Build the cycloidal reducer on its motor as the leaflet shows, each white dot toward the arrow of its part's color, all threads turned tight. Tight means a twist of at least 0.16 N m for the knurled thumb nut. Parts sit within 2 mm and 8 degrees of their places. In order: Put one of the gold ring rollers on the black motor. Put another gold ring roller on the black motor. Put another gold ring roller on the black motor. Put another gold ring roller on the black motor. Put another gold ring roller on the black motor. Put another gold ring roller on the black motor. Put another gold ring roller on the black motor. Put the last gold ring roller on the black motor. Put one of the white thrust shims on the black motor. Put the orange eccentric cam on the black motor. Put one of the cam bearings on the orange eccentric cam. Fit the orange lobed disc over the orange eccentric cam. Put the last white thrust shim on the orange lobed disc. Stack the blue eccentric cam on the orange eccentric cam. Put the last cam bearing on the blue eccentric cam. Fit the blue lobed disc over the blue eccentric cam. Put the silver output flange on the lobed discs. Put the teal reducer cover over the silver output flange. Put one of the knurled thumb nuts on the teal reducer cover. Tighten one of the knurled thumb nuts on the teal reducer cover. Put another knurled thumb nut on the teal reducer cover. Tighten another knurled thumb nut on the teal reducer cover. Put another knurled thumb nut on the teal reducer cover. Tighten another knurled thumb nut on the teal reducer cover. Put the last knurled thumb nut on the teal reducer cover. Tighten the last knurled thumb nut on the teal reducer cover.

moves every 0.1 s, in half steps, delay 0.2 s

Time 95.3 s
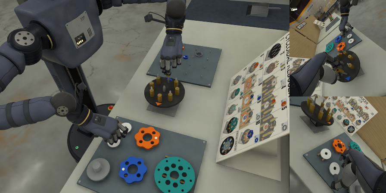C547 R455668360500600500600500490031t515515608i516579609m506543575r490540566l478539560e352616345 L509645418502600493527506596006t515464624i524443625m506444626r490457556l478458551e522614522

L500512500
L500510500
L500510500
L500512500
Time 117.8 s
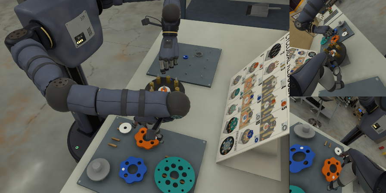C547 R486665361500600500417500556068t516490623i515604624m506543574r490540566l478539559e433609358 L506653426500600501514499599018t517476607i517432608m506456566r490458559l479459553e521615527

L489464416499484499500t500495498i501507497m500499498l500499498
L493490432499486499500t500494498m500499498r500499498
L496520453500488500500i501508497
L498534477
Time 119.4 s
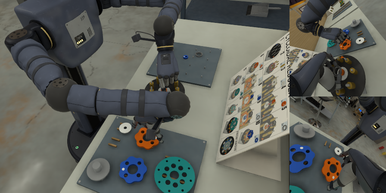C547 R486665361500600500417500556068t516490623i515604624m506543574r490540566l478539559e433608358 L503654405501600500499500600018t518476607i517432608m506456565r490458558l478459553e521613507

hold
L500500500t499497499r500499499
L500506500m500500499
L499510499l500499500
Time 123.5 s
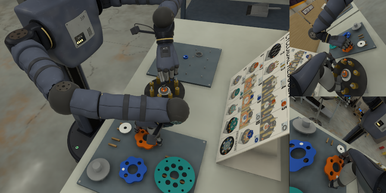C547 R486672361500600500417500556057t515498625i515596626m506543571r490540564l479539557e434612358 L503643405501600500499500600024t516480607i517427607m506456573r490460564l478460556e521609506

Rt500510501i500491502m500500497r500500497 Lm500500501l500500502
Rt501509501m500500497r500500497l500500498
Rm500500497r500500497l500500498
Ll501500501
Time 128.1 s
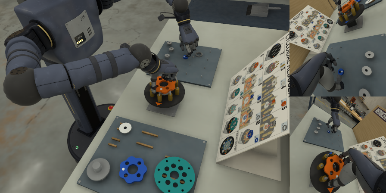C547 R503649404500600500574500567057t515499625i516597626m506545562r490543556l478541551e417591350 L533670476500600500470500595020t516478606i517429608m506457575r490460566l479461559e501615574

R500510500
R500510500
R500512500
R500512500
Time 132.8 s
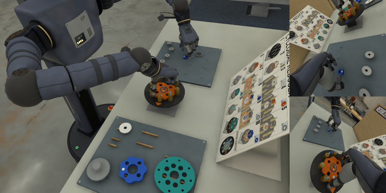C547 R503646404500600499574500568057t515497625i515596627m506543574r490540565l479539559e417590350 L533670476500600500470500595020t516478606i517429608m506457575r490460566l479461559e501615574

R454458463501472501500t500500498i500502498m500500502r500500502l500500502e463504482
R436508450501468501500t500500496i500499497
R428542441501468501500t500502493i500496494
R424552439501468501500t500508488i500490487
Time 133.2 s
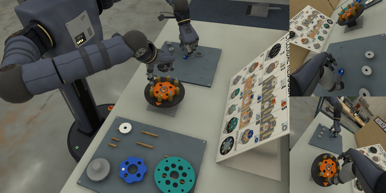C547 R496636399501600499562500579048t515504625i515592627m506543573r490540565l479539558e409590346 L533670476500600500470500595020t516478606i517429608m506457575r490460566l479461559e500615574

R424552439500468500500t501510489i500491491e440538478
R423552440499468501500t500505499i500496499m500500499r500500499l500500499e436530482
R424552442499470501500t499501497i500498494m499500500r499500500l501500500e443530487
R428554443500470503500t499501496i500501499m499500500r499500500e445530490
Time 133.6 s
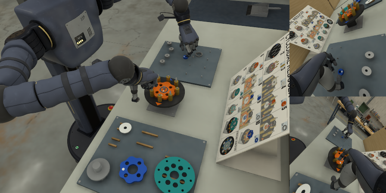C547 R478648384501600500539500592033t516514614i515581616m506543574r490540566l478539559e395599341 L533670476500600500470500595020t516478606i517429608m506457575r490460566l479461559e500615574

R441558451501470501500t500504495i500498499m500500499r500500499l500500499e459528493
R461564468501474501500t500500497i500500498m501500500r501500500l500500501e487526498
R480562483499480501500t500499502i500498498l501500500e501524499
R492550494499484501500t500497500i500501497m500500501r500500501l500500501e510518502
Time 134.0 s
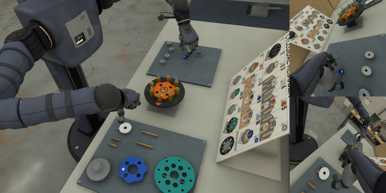C547 R465660374501600501518499598030t515516610i516579614m506544573r490540565l479539559e387605340 L533670475500600500470500595020t516478606i517429608m506457575r490460566l479461559e501615574

R499534499500488500500t500499500i500501500
R500518500t500504499i500498500m500500498r500500498l500500499
R501506501t499500500i499500500m500501500r499500500l501500500
Rt500502500i500498499m500500499r500500499l500500499
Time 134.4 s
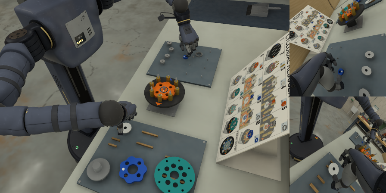C547 R464668374500600500510500600032t515514611i516580612m506543574r490540566l478539560e389609340 L533670476500600500470500595020t516478606i517429608m506457575r490460566l479461559e500615574

Rt501504499i501496498m500500497r500500497l500500497
R500500500t501505499i501495498l501500497
Rm500500497r500500497l501501497
R500508500t499496500i499504500m500500503r500500503l500500503
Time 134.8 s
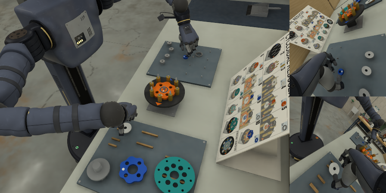C547 R464669374500600500510500600027t516518610i516576610m506544571r490540563l479539557e389609340 L533670476500600500470500595020t516478606i517429608m506457575r490460566l479461559e500615574

R501524501t500495498i499505499m500500504r500501503
R501532501r500501503l500499502
R500532500t500498499r500500501l500500501
R500522500i500501500
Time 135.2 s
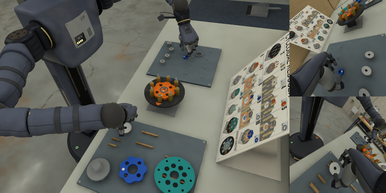C547 R465672374500600500510500600030t515516609i516578609m506544573r490540565l479539559e390610340 L533670476500600500470500595020t516478606i517429608m506457575r490460566l479461559e500615574

hold
R500502500
Rt501503498i501497499
Rt501505498i501495499
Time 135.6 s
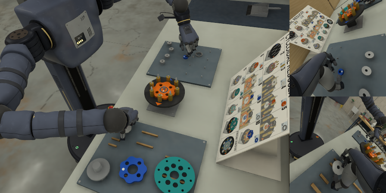C547 R465676374500600500510500600032t515515608i516579609m506544574r490540566l478539560e390612340 L533670476500600500470500595020t516478606i517429608m506457575r490460566l479461559e501615574

hold
Rt500505500i500495500
Ri500495500
Rt500499500i500499499
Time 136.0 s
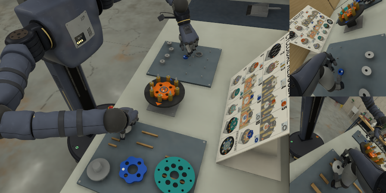C547 R465676374500600500510500600024t516519607i516574608m506544574r490540566l478539560e390612340 L533670476500600500470500595020t516478606i517429608m506457575r490460566l479461559e501615574

Rt500502499i500496498m500500499r500500499l501500499
Rm500500497r500500497l501500497
Rt500504499
Rt501504499i501496499m500500497r500500497l500500497
Rt501505499i501495499m500500497r500501498
Rt500506499m500500497r500501498l500501498
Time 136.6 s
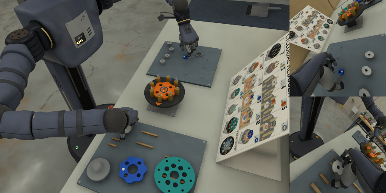C547 R465676374500600500510500600024t516519607i517573607m506544571r490540563l479539557e390612340 L533670476500600500470500595020t516478606i517429608m506457575r490460566l479461559e501615574

Ri501494498m500500497r500501498l500501498
R500498500t500508498i501492498m500500497r500500497l500501498
R500482500500504500500
R500462500500508500500t500509497i501491497m500500497r499501498l500501498
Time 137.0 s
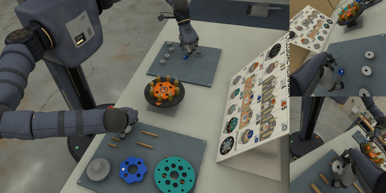C547 R465676374500600500510500600024t516520607i517573608m506544567r490541560l479540554e390612340 L533670476500600500470500595020t516478606i517429608m506457575r490460566l479461559e501615574

R504440504500514500500e487472498 Le500500500
R513424512500518500500e492466500
R534426529500524500500m500501499r500501498l500501499e513466502
R555438547500526500500
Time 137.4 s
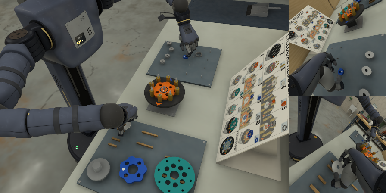C547 R465666374500600500517500598023t516520607i516573608m506544564r490542558l478541552e388607340 L533670475500600500470500595020t516478606i517429608m506457575r490460566l479461559e500615574

R569448556500526500500
R572454559500526500500
R572454559500528500500
R572454559501528499500e560466519
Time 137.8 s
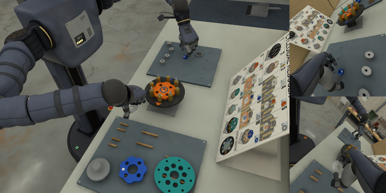C547 R477653384500600500536500593024t516520607i516573608m506545563r490543556l478542551e398601341 L533670476500600500470500595020t516478606i517429608m506457575r490460566l479461559e500615574

R570454561500528497500e558460523
R570458561499526499500e559460528
R569474556500526500500e559468530
R561496550501526499500e553476530
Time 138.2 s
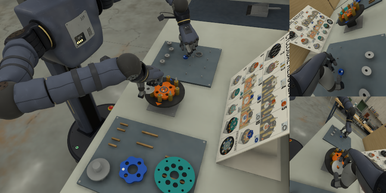C547 R493644397500600500554500584024t516520607i516573608m506545563r490543556l478542551e411593346 L533670476500600500470500595020t516478606i517429608m506457575r490460566l479461559e500615574

R539528532501522499500
R515552511500518497500
R500556500
R497542497499504499500
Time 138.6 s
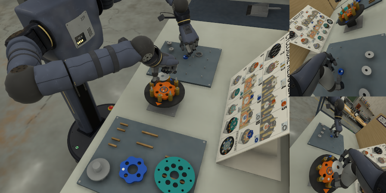C547 R504645406500600500568500573024t516520607i516573608m506545563r490543556l478542551e419591350 L533670476500600500470500595020t516478606i517429608m506457575r490460566l479461559e500615574

R497524500
R499512501500500500500
hold
hold
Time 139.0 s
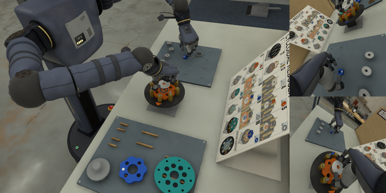C547 R504653406500600500570500571024t516520607i516573608m506545563r490543556l478542551e419594350 L533670475500600500470500595020t516478606i517429608m506457575r490460566l479461559e500615574

hold
R500500500501500501500
R500502500505500506500
R500504500507500507500
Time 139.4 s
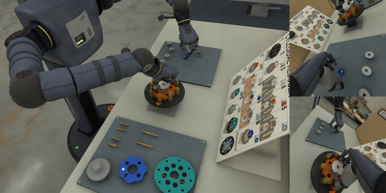C547 R504653406500600500570500571024t516520607i516573608m506545563r490543556l478542551e419594350 L533670476500600500470500595020t516478606i517429608m506457575r490460566l479461559e500615574

R500508500
R500510500
R500510500
R500510500
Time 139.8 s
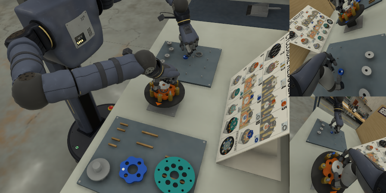C547 R504655406497600503570500571024t516520607i516573608m506545563r490543556l478542551e420596350 L533670476500600500470500595020t516478606i517429608m506457575r490460566l479461559e500615574

R500512500e500498500
R500512500
R500510500
R499512499
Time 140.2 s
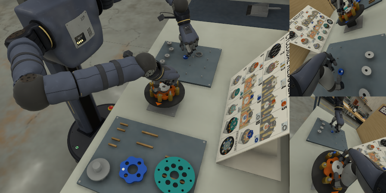C547 R504657406497600503570500571024t516520607i516573608m506545563r490543556l478542551e420596350 L533670476500600500470500595020t516478606i517429608m506457575r490460566l479461559e500615574

R499512499
R500508500
hold
hold
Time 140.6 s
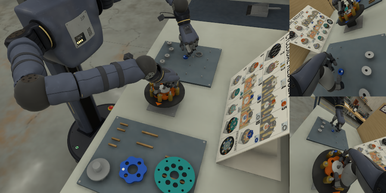C547 R504659406497600503570500571024t516520607i516573608m506545563r490543556l478542551e420597350 L533670476500600500470500595020t516478606i517429608m506457575r490460566l479461559e500615574

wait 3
Rt500507498i501493498 L501516499500498500500
Rt500502500i500498500 L503532497500494500500
Rt500499500i500501500 L504534499
R500500500t500498500i500502500 L503526500t501496500i501504500
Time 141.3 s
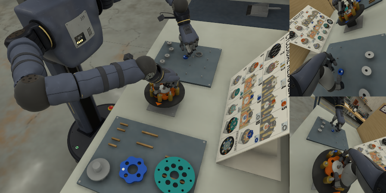C547 R504659406497600503570500571024t516520607i516573608m506545563r490543556l478542551e420598350 L533672475500600500469500595020t516478606i517429608m506457575r490460566l479461559e501616573

R500484500t498496500i500504500 L500514500t501495500i501505500
R500462500t498495502i499505501 Li501505500
R499442499t500497501m500499504r500499502l501498502 L500500500i500505500
R497436500m500499507r500498506l500499503e494470502 Lt500498500i500505500
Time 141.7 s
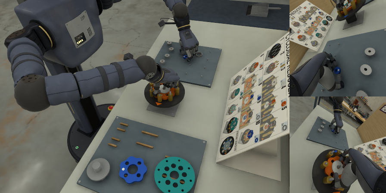C547 R504657406497600503570500571028t515517607i516576608m506545563r490543556l478542551e420596350 L534677475500600500467500594015t517474606i518433608m506457575r490460566l479461559e501617573

R499442501m500499507l501498505e496470504 Lt500498500i500505500
R501454501m500500506l500499503e498478504 Lt500501499i500501499
R500474500m500500504r500500502l500500503e500488503 Lt500499499i500503498m500500498r500500499
R500490500r500500502l500500502 Lt500495498i501505497m500500497r500500497l500500497
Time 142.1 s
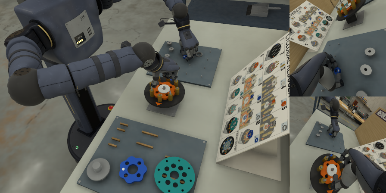C547 R503645406497600503570500571031t516515608i516578608m506544570r490541562l478540556e419591351 L534677475500600500467500594011t517472607i518437608m506457575r490460566l479461559e501617573

Rr500500502 Lt501494498i501506497m500500497l501500497
Rm500500501r500500502l500500501 Lm500500497r500500497
Rr500500502l501500501 Lt500494498i501508497m500500497r500500497l501499498
Lt500496498i501506498m500500497r500500497l500500498
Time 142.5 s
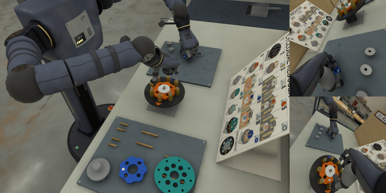C547 R503642406497600503570500571031t516515608i516578608m506544574r490541564l478540558e419590351 L534677475500600500467500594010t518471606i518437608m506457572r490460564l479461557e501617573

R500496500t499497504i499505506 L500496500t499498499i501505499m500500497r500500497l500500498
R499478499500508500500t499493512i499512517l500499501 L500480500500504500500m500500497r500500497l500500498
R498458494500518500500t500484516i500520515 L499460499500510500500i501505498r500499498
R486456469500526500500t498479510i501516507 L495448491500520500500m500499498l500499499
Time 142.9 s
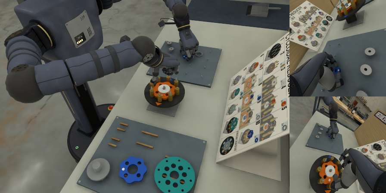C547 R504641406497600503572500570038t515511613i514586618m506544574r490541566l479540559e418589351 L534675475500600500468500595010t518471607i518437609m506456567r490460560l479460554e501616573

R474468443499530501500t500484504e446474484 L490446480500532500500
R468486422499534501500i500504499e433482479 L484454464500538500500
R465504413499536501500t501497500e429494477 L480466454501538501500r499499499
R464514411500534500500e430502479 L479474449501538501500
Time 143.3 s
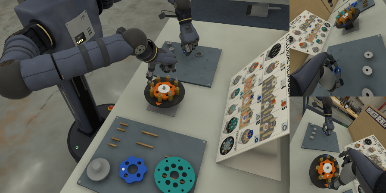C547 R500634398497600503583501555066t515491624i515601625m506544574r490540566l478539560e408583348 L532666472500600500485500599010t518471607i518437609m506456565r490459559l479459553e504615570

R465518413499534501500i500501500 L479476449500538500500
R465524416497536500500 L478476448500538500500t500497498i501506497r500499499
R465530419497536500500 L478474448500538500500m500500499l500499499e532498445
R465532419497534500500 L478476448499538501500e530496441
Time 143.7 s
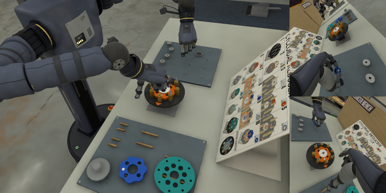C547 R492637379498600504595501531069t515490624i515604624m506544574r490540566l478539560e394585344 L528660462500600500513500599010t518471607i518437609m506455565r490458558l478459553e511616559

R465534419499534501500 L478476448500538500500m500500499
R467534417499536501500 L478476448500538500500
R467534417497536500500e456514496 L479476449500538500500
R465534419497534500500e458512498 L477476451500538500500
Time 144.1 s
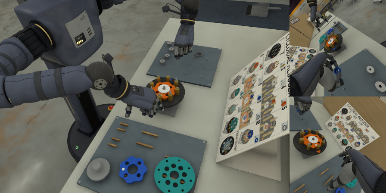C547 R485644361498600503600501505069t516489624i515604624m506544574r490540566l478539560e382589342 L523655450500600500541500591010t518471607i518437608m506455564r490458557l478458552e517616545

R465534419497534500500e460518498 L476476449500538500500
R466534420497534500500e466520498 L478476448500538500500
R469536423497534500500e475520499 L478476448500538500500
R475542439497530500500 L478480448500536500500
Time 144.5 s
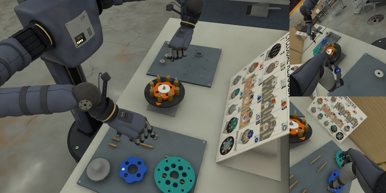C547 R478651344499600502598501479069t515489624i515604624m506544574r490540566l478539560e374593341 L518650439500600500565500576010t518471607i518437608m506455564r490458557l478458552e521615529

R484548461497526500500e492528497 L476484446500536500500
R491544481497520500500e500522497 L478486445500538500500
R498536494497516500500 L476490443500538500500
R500520500 L475492445500538500500
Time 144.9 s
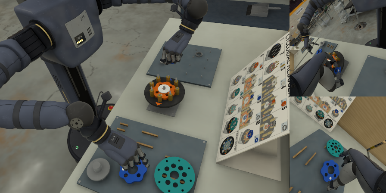C547 R473661332500600501591500459069t515489624i515604624m506544574r490540566l478539560e371598341 L513645428500600500584500555010t518471607i518437608m506455564r490458557l478458552e522613511

R500510503 L476494446500538500500
R499502501500500500500 L475496445499538499500
R500500500e500498500 L475500445499538499500e470484412
L480516454500538500500t499497498m500500499r500499499l500500499e466492420
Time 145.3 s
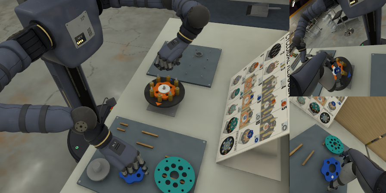C547 R473665332500600500589500454069t515489624i515604624m506544574r490540566l478539560e372598341 L508644416499600500596501529010t518471607i518437608m506455564r490458557l478458552e517612492

L485532465500534500500e468504434
L491540481501522499500e478514463
L499538496e492516488
L501524501e500510500
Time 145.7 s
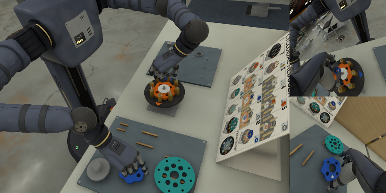C547 R473665332500600500589500454069t515489624i515604624m506544574r490540566l478539560e372598340 L504648407499600500600501503010t518471607i518437608m506455563r490457556l478458551e511612478

L500510503497500500500
hold
L500500500500500500500
hold
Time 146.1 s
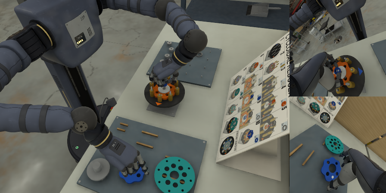C547 R473665332500600500589500454069t515489624i515604624m506544574r490540566l478539560e372598341 L504653407500600499600500501010t518471607i518437608m506455563r490457556l478458551e511613478

hold
hold
hold
hold
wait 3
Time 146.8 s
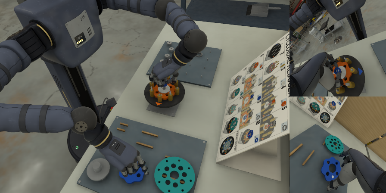C547 R473665332500600500589500454069t515489624i515604624m506544574r490540566l478539560e372598341 L504653406500600500600500501010t518471607i518437608m506455563r490457556l478458551e511613478

L501500501500502500500
L500502503
L499506501500502500500
L500510500
L500510500
L500512500
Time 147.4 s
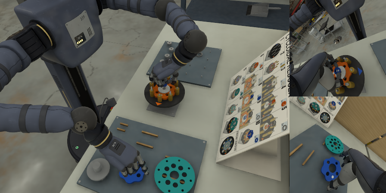C547 R473665332500600500589500454069t515489624i515604624m506544574r490540566l478539560e372598341 L504654407500600500600500500010t518471607i518437608m506455563r490457556l478458551e511614478

L501512501
L501512501
L500512500
L499512501
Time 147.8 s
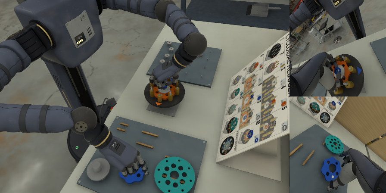C547 R473665332500600500589500454069t515489624i515604624m506544574r490540566l478539560e372598341 L504656407500600500600500500010t518471607i518437608m506455563r490457556l478458551e511615478

L499508501
hold
Lt500496498i501507497r500500499
Lt500495497
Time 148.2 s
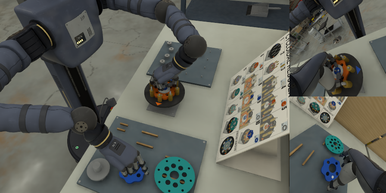C547 R473665332500600500589500454069t515489624i515604624m506544574r490540566l478539560e372598341 L504658407500600500600500500010t517471607i518437608m506455563r490457556l478458551e511616478

Lt500494497i501509496
hold
hold
hold
hold
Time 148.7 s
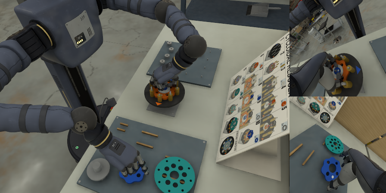C547 R473665332500600500589500454069t515489624i515604624m506544574r490540566l478539560e372598341 L504658407500600500600500500010t517471607i518437608m506455563r490457556l478458551e511616478

L500500500
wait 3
Lt500496498i501505498
Lt500499500i500501500
Lt500501500i500499500
Lt500503500i500497500
Lt500505501i500496500
Li499496500
Lt499501500m500501503r500502502l501501502
Li500498499m500501506r500502504l501501504
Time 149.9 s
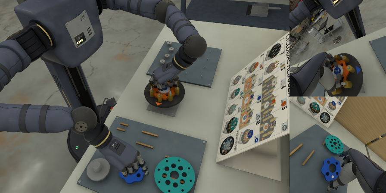C547 R473665332500600500589500454069t515489624i515604624m506544574r490540566l478539560e372598341 L504658407500600500600500500016t517475607i517433609m506455563r490457556l478458551e511616478

L500490500t500499499m500500506l500501503
L500468500i500500499m500500506
L501446504500496500500t500506500i499494500m500500505r500501505l501502503
L508428515500488500500t499508501i499493500
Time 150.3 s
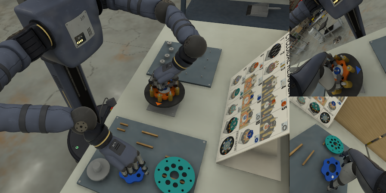C547 R473665332500600500589500454069t515489624i515604624m506544574r490540566l478539560e372598341 L504656407500600500600500500017t517475607i517431608m506456569r490459560l478460554e511615478

L521432532500478500500t498506500m500500502r500500504l501501503
L538462560500468500500t499503499r500500502e538486579
L551496581500464500500i500499500r500500502l500500502e540504609
L557512588500462500500e533518615
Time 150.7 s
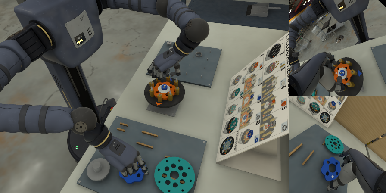C547 R473665332500600500589500454069t515489624i515604624m506544574r490540566l478539560e372598341 L507643411500600500599500511027t516482607i516424608m506457574r490460564l479461558e516610488

L556518587500462503500e523520610
L552524585501464501500e514520608
L550528584500464500500e507518604
L552530582500464500500e498514603
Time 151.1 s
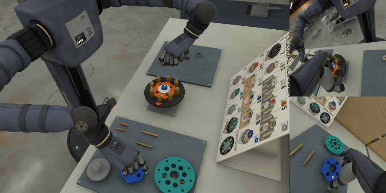C547 R473665332500600500589500454069t515489624i515604624m506544574r490540566l478539560e372598341 L519646430500600500592500539028t516483606i516424608m506457574r490460566l479461559e522614512

L553532584500462500500
L553534584500462500500
L552532582500464500500
L552532582500464500500
